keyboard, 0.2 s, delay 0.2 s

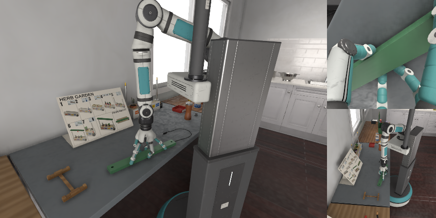R -77 533 743, 0 100 0, -63 0 78, 43, tips 0 -29 146, 105 -34 136, 16 24 146, -16 25 146, -106 -34 135. Base. Camera 547, 1 35 94, 100 -4 0

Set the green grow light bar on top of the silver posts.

> r6 x15 index -5 1 2 middle 1 0 0 ring -1 -1 0 little 5 1 3
